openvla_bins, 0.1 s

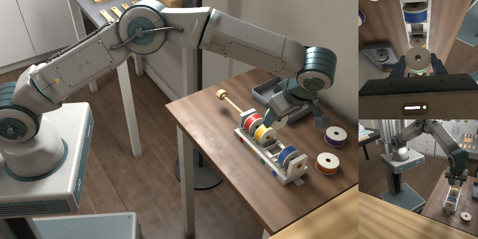R 248 -6 955, -12 43 90, -85 43 -31, 55. Camera 1591, -4 -73 -68

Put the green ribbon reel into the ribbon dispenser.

129 139 136 128 129 131 108
